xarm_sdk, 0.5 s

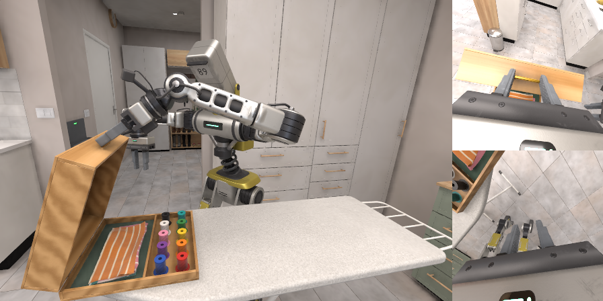R 404 -117 1024, 5 7 -100, 38 -92 -4, 35. L 599 116 1204, 65 -50 -57, -61 -79 0, 50. Base. Camera 789 643 1310, -74 -62 -26, -64 77 2
right.set_servo_cartesian([403.8, -116.9, 1023.5, -177.6, -4.1, 22.4])
right.set_gripper_position(268)
left.set_servo_cartesian([598.7, 115.7, 1204.0, 179.8, -55.4, -37.3])
left.set_gripper_position(386)
base.move(0.0, 0.0, 0.0)

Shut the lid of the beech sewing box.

right.set_servo_cartesian([403.4, -117.0, 1023.6, -177.6, -4.1, 22.4])
left.set_servo_cartesian([568.2, 138.0, 1192.0, 179.8, -55.0, -37.0])
left.set_gripper_position(322)
